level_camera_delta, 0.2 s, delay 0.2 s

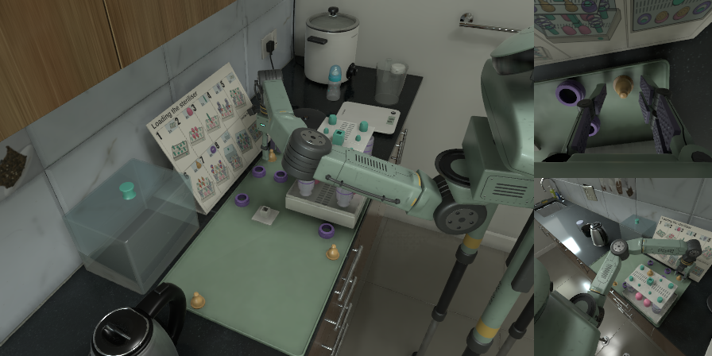R -4 802 1114, 0 100 0, 59 0 81, 49. Base. Camera 1701, -1 64 77, 100 2 0

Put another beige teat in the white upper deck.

R500511500500500500500 B500500500
